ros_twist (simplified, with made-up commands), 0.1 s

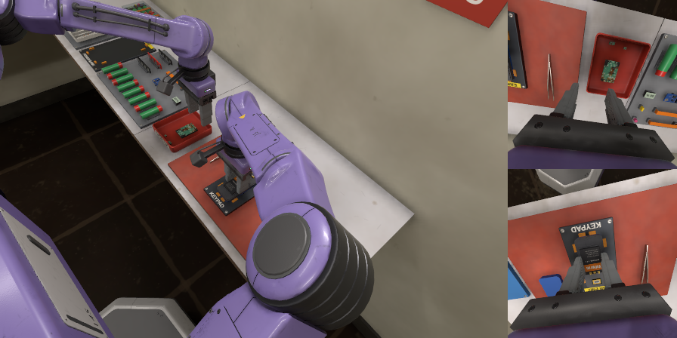R 494 23 822, -2 0 -100, 9 100 0, 33. L 548 224 864, 0 0 -100, 9 100 0, 50. Base. Camera 215 -264 1406, 46 39 -80, 71 -70 6

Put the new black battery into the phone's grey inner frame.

right_twist: {linear: {x: 0.000, y: 0.000, z: 0.000}, angular: {x: 0.00, y: 0.00, z: 0.00}}
right_gripper: {position: 0.044}
left_twist: {linear: {x: 0.000, y: 0.000, z: 0.000}, angular: {x: 0.00, y: 0.00, z: 0.00}}
left_gripper: {position: 0.050}
cmd_vel: {linear: {x: 0.000, y: 0.000}, angular: {z: 0.00}}
